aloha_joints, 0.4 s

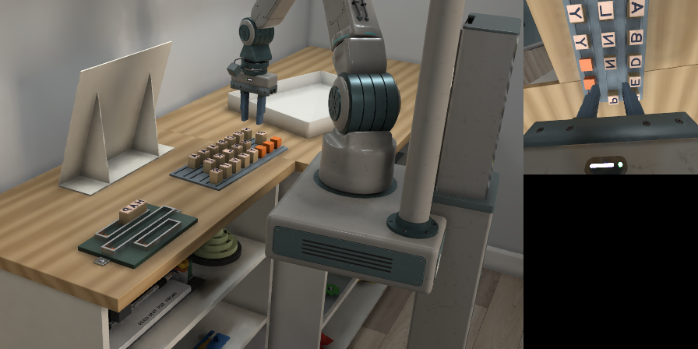R joints 58 38 16 106 -16 38 -112, 408 -354 895, 0 0 -100, 98 -18 0, 34. Torso joints 543. Base. Camera -176 1294 1505, 29 -87 -40, -94 -34 5
[1.013, 0.659, 0.283, 1.859, -0.279, 0.668, -1.949, 0.31, 0.543, 0.000, 0.000, 0.000]

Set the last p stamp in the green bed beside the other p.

[1.066, 0.766, 0.267, 1.741, -0.295, 0.679, -2.015, 0.31, 0.543, 0.000, 0.000, 0.000]
